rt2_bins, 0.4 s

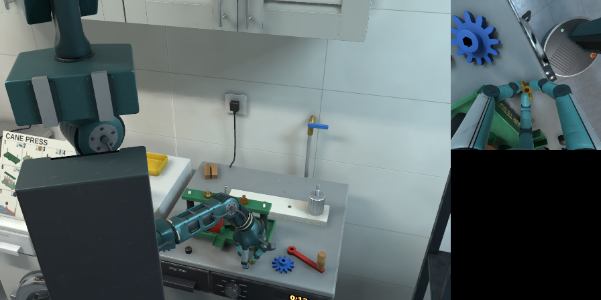R 218 -366 865, 0 0 -100, -3 100 0, 13, tips 0 -13 152, 14 8 152, -13 8 152. Base. Camera -782 -109 1929, 83 -16 -54, -20 -98 -2

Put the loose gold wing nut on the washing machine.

0 128 128 130 128 128 128 219 128 120 129 136 133 130 121 132 130 128 128 128
